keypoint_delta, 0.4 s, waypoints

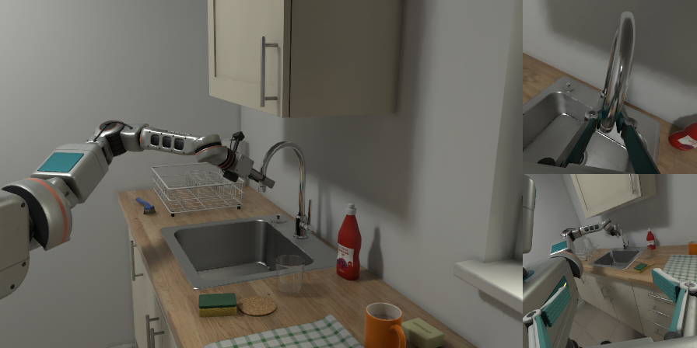R -502 343 802, 44 15 89, 89 7 -45, 144. L 18 417 1595, 65 53 55, 64 0 -77, 21. Camera 1562, 0 24 97, 100 0 0

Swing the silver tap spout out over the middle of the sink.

R499500500501500500501500500 L456499562495502499526502468
